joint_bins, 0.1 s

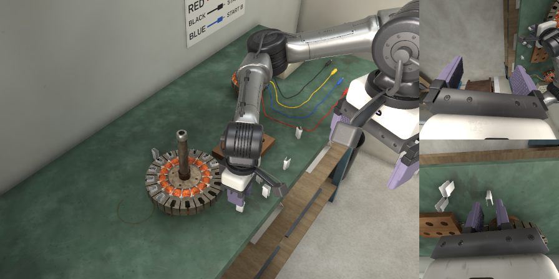R joints 72 40 -81 91 77 -88 -69, 567 -226 57, 0 0 -100, 88 48 0, 26. L joints 100 11 -68 79 95 -115 71, 531 11 379, 0 0 -100, 0 -100 0, 94. Torso joints 279. Base. Camera 912 208 746, -38 -63 -68, -85 52 0

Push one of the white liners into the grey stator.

127 127 128 127 127 129 128 62 128 128 128 128 128 128 128 255 128 128 128 128
